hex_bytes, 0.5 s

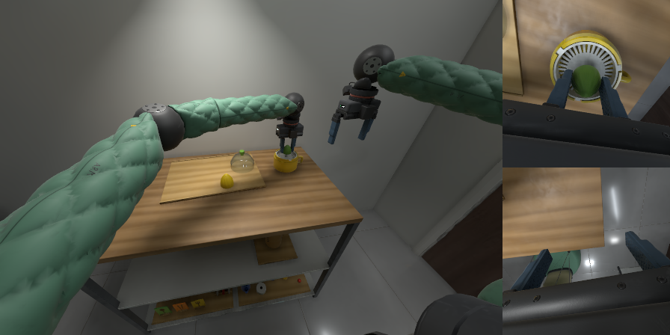R 320 240 516, 0 100 0, 97 0 26, 110. L 169 386 704, 0 100 0, 97 0 22, 41. Camera 488, 0 57 82, 100 0 0

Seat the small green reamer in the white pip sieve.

8057FB8008008008000008047FA894800800800B47
